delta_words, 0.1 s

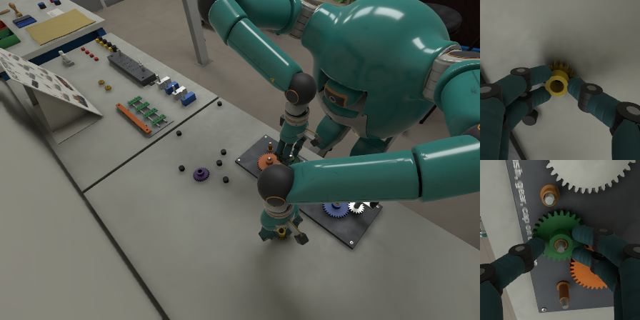R 93 596 460, -3 100 -3, -71 -5 -70, 26, tips 0 -23 146, 12 20 147, -12 19 147. L 40 613 237, 5 100 3, -87 6 -50, 14, tips 0 15 145, 12 -16 147, -12 -16 147. Base. Camera 639, -8 79 61, 99 10 0

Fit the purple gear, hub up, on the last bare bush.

R left 9 up 19 near 1 open 1t500500500i500500500m500501500 L right 0 close 14t500492497i500506498m500507498 B500500500
